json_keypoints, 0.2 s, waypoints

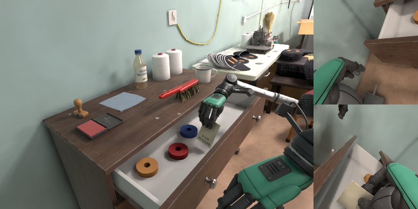R 442 -457 97, 34 33 -88, 63 62 47, 0, tips 15 39 124, 21 51 125, 4 50 125, -13 47 122, -28 49 109. L 490 -70 160, 0 0 -100, -100 0 0, 96, tips 15 12 123, 21 -106 124, 4 -106 125, -13 -107 122, -28 -104 102. Camera 670 156 525, -3 -89 -46, -100 6 -6
{"right": {"points": [401.8, -496.6, 202.7, 435.8, -463.5, 92.0, 448.3, -451.1, 101.4], "thumb": [14.7, 39.4, 123.7], "index": [20.7, 51.4, 125.3], "middle": [4.5, 49.9, 124.7], "ring": [-12.9, 47.2, 121.9], "little": [-27.7, 48.9, 109.1]}, "left": {"points": [490.9, -69.8, 280.1, 432.5, -70.0, 160.3, 548.5, -69.8, 159.9], "thumb": [15.1, 12.0, 123.1], "index": [21.1, -105.7, 124.2], "middle": [4.0, -106.2, 125.3], "ring": [-12.5, -106.9, 121.6], "little": [-28.1, -104.4, 102.2]}}

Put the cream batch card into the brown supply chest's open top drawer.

{"right": {"points": [403.6, -497.5, 193.5, 436.7, -464.4, 82.6, 449.1, -451.8, 91.9], "thumb": [14.7, 41.4, 122.7], "index": [20.7, 49.4, 124.3], "middle": [4.6, 48.3, 123.9], "ring": [-12.4, 46.4, 121.9]}, "left": {"points": [491.2, -69.7, 279.9, 432.8, -69.9, 160.1, 548.8, -69.6, 159.7]}}
